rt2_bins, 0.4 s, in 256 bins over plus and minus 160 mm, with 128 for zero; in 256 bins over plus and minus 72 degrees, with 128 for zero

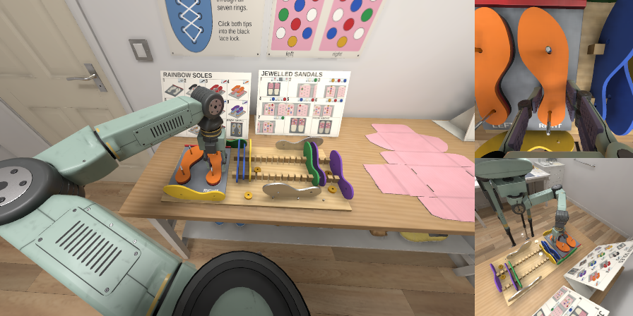R 638 105 56, 0 0 -100, 1 -100 0, 42. Base. Head 3 45. Camera 237 4 497, 71 4 -71, 5 -100 0

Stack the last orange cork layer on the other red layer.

0 128 128 127 128 128 128 143 128 128 128 128 128
